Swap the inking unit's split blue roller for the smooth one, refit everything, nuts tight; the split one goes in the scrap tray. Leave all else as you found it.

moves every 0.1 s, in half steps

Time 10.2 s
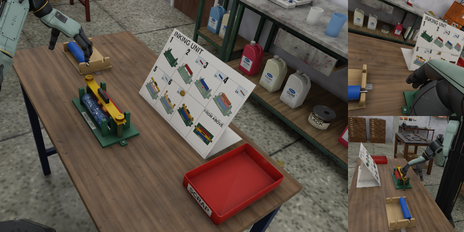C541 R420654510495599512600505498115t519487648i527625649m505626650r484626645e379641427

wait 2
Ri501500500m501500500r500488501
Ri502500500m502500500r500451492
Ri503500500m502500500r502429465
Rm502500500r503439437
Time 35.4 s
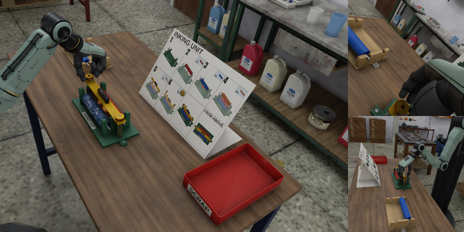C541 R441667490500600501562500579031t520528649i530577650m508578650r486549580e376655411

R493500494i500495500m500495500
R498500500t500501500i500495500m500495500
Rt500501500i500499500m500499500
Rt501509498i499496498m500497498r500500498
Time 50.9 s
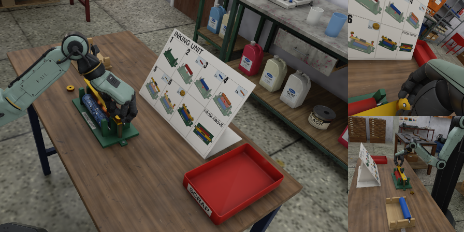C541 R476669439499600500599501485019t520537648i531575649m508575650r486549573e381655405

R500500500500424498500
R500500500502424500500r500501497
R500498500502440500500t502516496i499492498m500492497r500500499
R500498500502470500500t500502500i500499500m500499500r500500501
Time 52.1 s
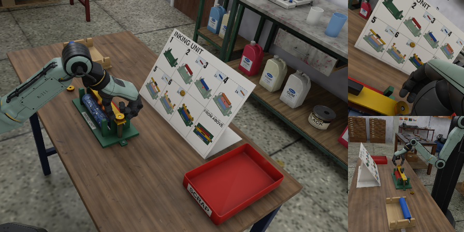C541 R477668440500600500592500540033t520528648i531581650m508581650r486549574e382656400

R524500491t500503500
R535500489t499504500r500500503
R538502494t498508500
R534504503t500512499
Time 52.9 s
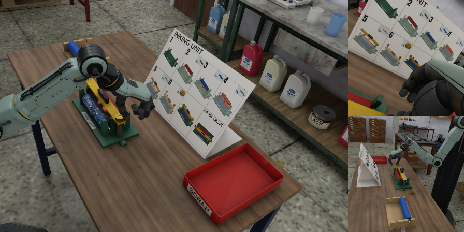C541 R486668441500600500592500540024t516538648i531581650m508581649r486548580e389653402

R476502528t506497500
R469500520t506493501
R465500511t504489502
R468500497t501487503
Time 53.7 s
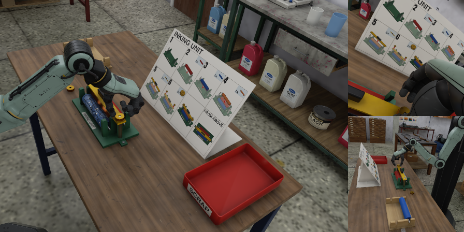C541 R478667442500600500592500540037t523525649i531581650m508581649r486548580e383655401

R521500476t495501500
R528500481t496505500
R530502492t496508499
R530504502t498511499
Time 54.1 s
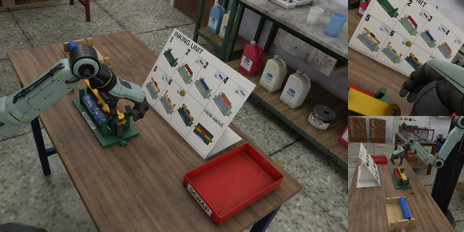C541 R483668438500600500592500540042t517520650i531581650m508581649r486548580e387654401

R524504513t500512498
R514502523t503512498
R500502531t504508499
R487500532t507505500
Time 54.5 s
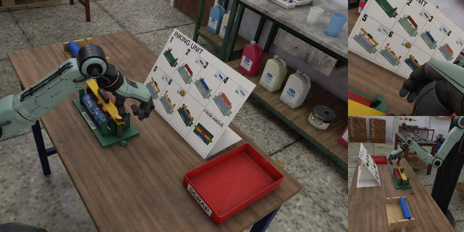C541 R486668441500600500592500540028t513534647i531581650m508581649r486548580e389653402

R475500532t508501501
R468498524t509495502
R465500513t508490503
R467500499t504487503
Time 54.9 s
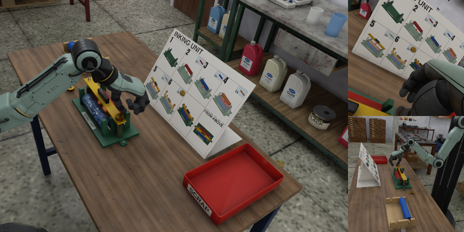C541 R481668446500600500592500540022t523540647i531581650m508582649r486548580e386654403

R476498487t501487502
R488498477t498490501
R501500474t497494500
R512500474t496497500
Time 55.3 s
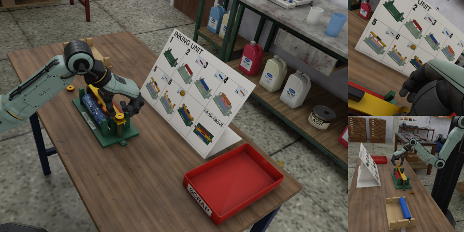C541 R478667442500600500592500540037t525525649i531581650m508582649r486548580e383655401

R521500476t495501500
R528500481t495504500
R533500490t495508499
R530502502t497511499
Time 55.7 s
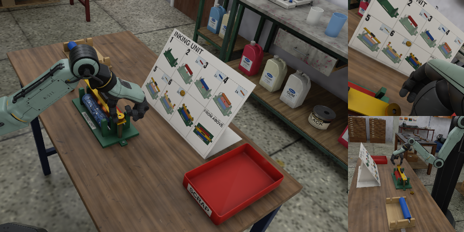C541 R483668438500600500592500540042t518520650i531581650m508582649r486548580e387654401

R523502515t499513499
R514502523t502512499
R500502531t504511499
R489500532t507507499
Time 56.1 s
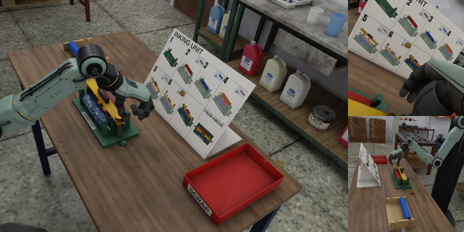C541 R486668441500600499592500540029t512534648i531581650m508582649r486548580e389653402

R477500532t509502500
R468500524t510496501
R465500513t508491502
R467500499t505487503
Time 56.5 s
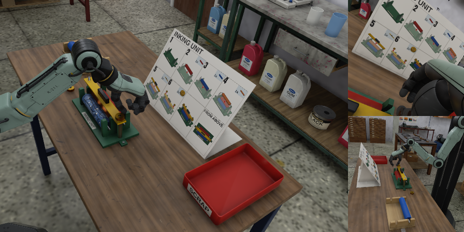C541 R481668446500600500592500540020t523542646i531581650m508582649r486548580e386654403

R476498487t501485503
R488498479t498489502
R501498474t497493501
R506498479t496496500
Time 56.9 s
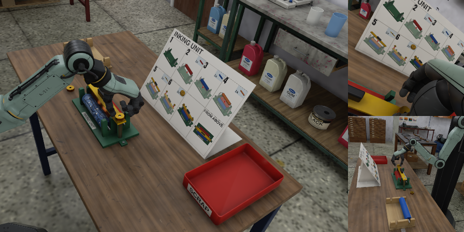C541 R478667442500600500592500540037t525526649i531581650m508582649r486548580e383655401

R504500489t495500500
Rt496503499
Rt496505499
Rt497506499
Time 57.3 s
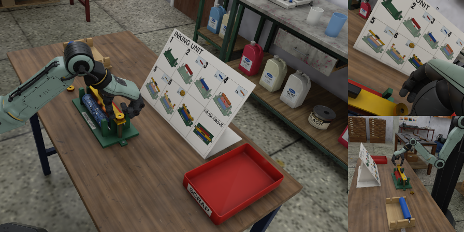C541 R478667440500600500592500540038t521524649i531581650m508582649r486548580e383655401

R507500495t497507499
R519500488t497508499
R530500486t497509499
R534502493t497511499
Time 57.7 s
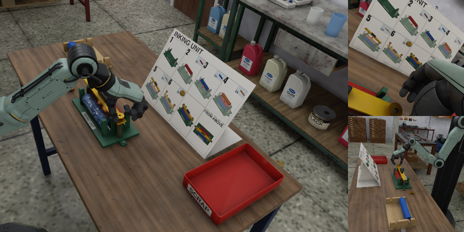C541 R482667438500600500592500540039t516524649i531581650m508582649r486548580e385655400

R532502505t500513498
R523502517t503512499
R509502524t504508499
R497502526t505503500
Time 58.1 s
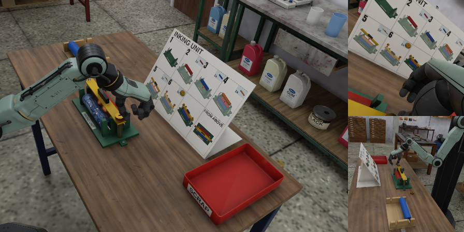C541 R486668441500600499592500540024t515538647i531581650m508582649r486548580e389653402

R486502528t506499500
R478502528t506495501
R471500521t506491502
R465500511t505488503
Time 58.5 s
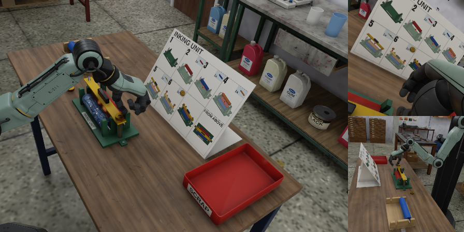C541 R482667446500600500592500540021t522542646i531581650m508582649r486548580e387654403

R468500497t502486503
R476498487t499485503
R488498477t497489501
R499500473t497493500
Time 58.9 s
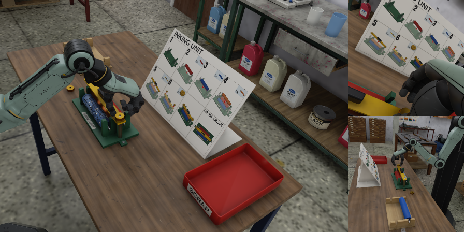C541 R478667442500600500592500540037t523525649i531581650m508582649r486548580e383655402

R512500474t496498500
R521500478t496501500
R526500483t496505500
R530502492t496508499
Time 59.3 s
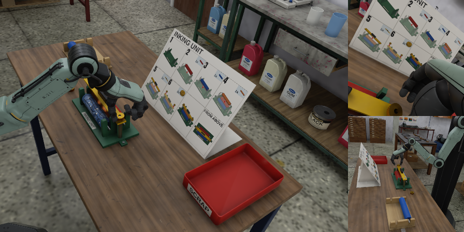C541 R482667438500600500592500540043t519519650i531581650m508582649r486548580e386655401

R530504502t498511499
R524504513t501513498
R512502523t503513498
R498500530t505511499
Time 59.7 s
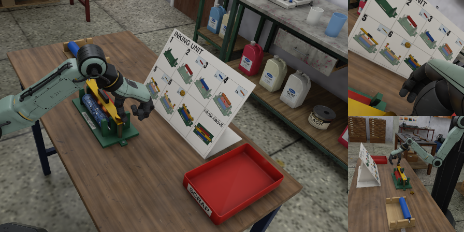C541 R486668440500600499592500540031t513531648i531581650m508582649r486548580e389653402

R487500532t507507500
R477500532t510502501
R468500524t510496502
R465502513t508490502
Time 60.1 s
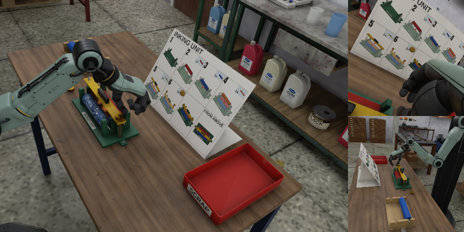C541 R482667446500600500592500540020t522543647i531581650m508582649r486548580e388654403

R467502499t504487502
R476498487t500486502
R488498479t498490502
R501500476t497494501
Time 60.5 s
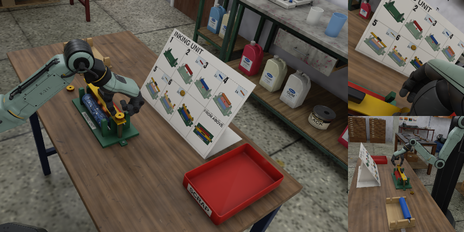C541 R478667443500600500592500540035t525527649i531581650m508582649r486548580e383655402

R512500474t496497500
R521498476t495500500
R528500481t494504499
R533502490t494508499
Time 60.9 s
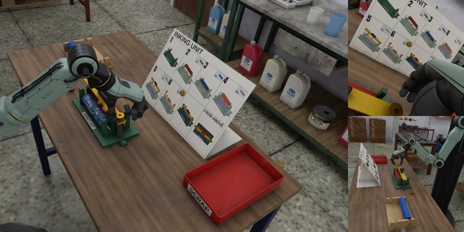C541 R482667438500600500592500540043t519519650i531581650m508582649r486548580e385655401

R530502502t496512499
R523502515t500513499
R514502523t502512499
R500500531t505510499
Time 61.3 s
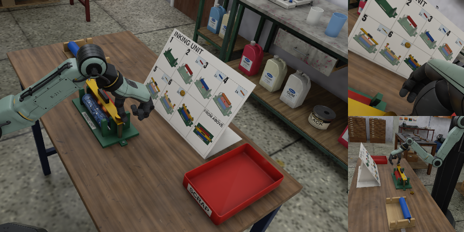C541 R486668440500600499592501540031t512532648i531581650m508582649r486548580e389653402

R487500532t507507499
R477500532t510502500
R468500524t510495501
R465502513t509490503
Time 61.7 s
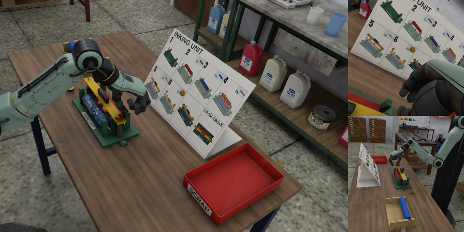C541 R482667446500600500592500540019t522543646i531581650m508582649r486548580e387654403

R469502500t505487503
R478498487t501486503
R488496479t498490501
R499498475t497493501
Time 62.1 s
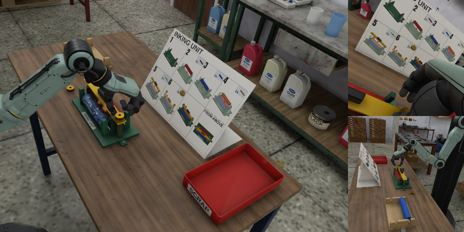C541 R478667443500600500592500540034t525529649i531581650m508582649r486548580e383655402

R505500478t496496500
R504500489t495499500
R503498496t495502500
Rt496504500
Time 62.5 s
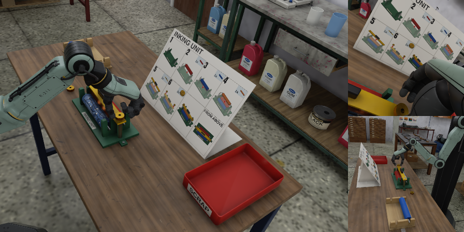C541 R478667440500600500592500540039t521523650i531581650m508582649r486548580e383655401

Rt496506499
R507500495t497507499
R519500488t497508499
R530500486t497509498
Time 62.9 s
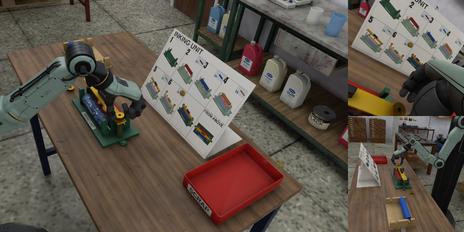C541 R480667438500600500592500540040t518522650i531581650m508582649r486548580e384655401

R534502493t498512498
R530504504t501513498
R521504515t503511499
R510502522t504505499
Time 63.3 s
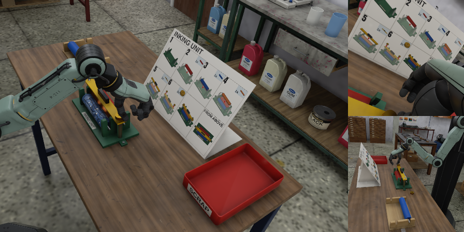C541 R486668440500600500592500540026t516536647i531581650m508582649r486548580e389654401

R497502526t504501500
R486500528t504498501
R478500526t504494502
R472500519t503490502
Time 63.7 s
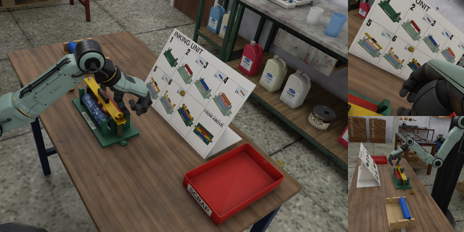C541 R483667445500600500592500540021t521541647i531581650m508582649r486548580e389654403

R467500510t502487503
R468500495t500486502
R477500485t497488502
R488500477t497492501
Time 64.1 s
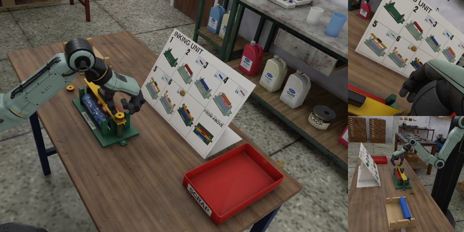C541 R478667444500600500592500540036t522527649i531581650m508582649r486548580e384655402

R501500476t496496500
R501500478t497502500i500497500m500498500
R489502483i500495500m500496500
R484504488t500504499i500495500
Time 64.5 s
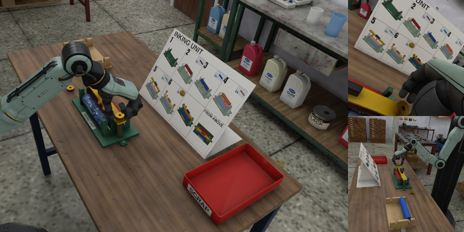C541 R476667439500600500592500540033t519527649i531578650m508579650r486548580e382656400

Ri500495500m500496500
Ri500495500m500496500
Ri500499500m500496500
Rt500502500i500498499m501500500
